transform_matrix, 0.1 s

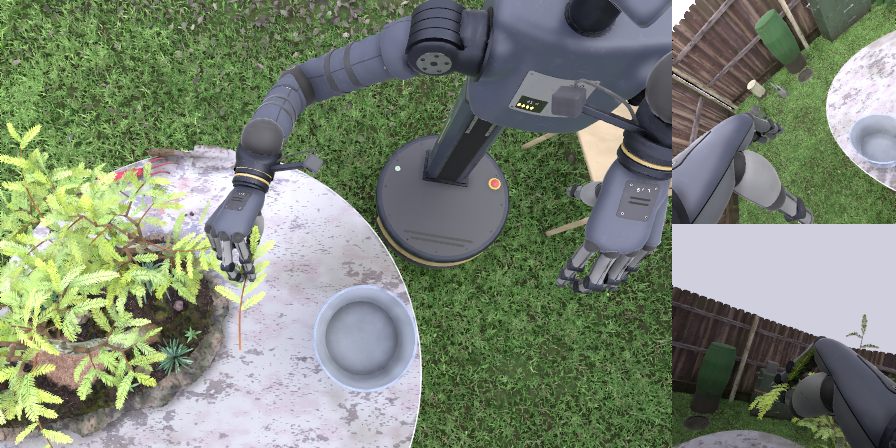R 538 -475 634, 81 15 -57, 59 -29 75, 0, tips 8 43 122, 23 45 124, 6 52 125, -10 43 56, -22 41 51. L 439 -42 816, 0 0 -100, -100 0 0, 96, tips 15 12 123, 21 -106 124, 4 -106 125, -13 -107 122, -28 -104 102. Camera 612 -308 1429, -22 -5 -97, -17 99 -1
right matrix: 0.049 0.589 0.807 0.538 0.945 -0.289 0.153 -0.475 0.323 0.755 -0.571 0.634; gripper: 0.000; thumb: 0.008 0.043 0.122; index: 0.023 0.045 0.124; middle: 0.006 0.052 0.125; ring: -0.010 0.043 0.056; little: -0.022 0.041 0.051
left matrix: 0.001 -1.000 0.000 0.439 -1.000 -0.001 0.000 -0.042 0.000 0.000 -1.000 0.816; gripper: 0.096; thumb: 0.015 0.012 0.123; index: 0.021 -0.106 0.124; middle: 0.004 -0.106 0.125; ring: -0.013 -0.107 0.122; little: -0.028 -0.104 0.102

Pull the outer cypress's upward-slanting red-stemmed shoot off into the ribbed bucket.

right matrix: 0.039 0.658 0.752 0.553 0.943 -0.273 0.190 -0.438 0.330 0.702 -0.631 0.602; thumb: 0.020 0.074 0.106; index: 0.018 0.031 0.117; middle: 0.005 0.036 0.116; little: -0.021 0.041 0.051
